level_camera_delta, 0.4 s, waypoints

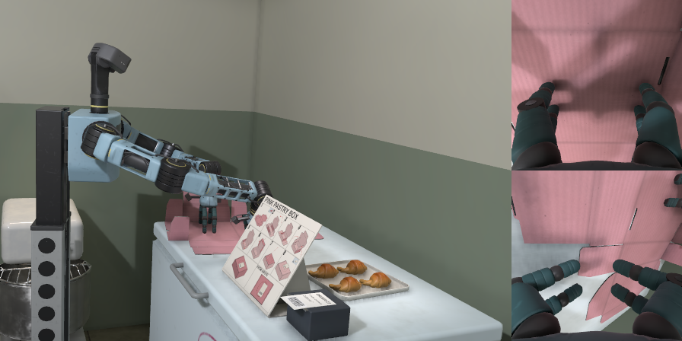R 31 578 1920, -6 85 53, -35 -51 78, 37, tips 19 -27 111, 19 26 111, -19 26 111, -19 -27 111. L -150 598 2119, 1 100 0, -21 0 98, 112, tips 19 66 131, 19 -66 131, -19 -66 131, -19 66 131. Base. Camera 612, 1 17 99, 100 -6 0

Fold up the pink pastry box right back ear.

R500529501499500502499t500500500i500500500m500500499r500500499 L500509501500500500490t501495502i500506503m500505502r500494502 B500500500
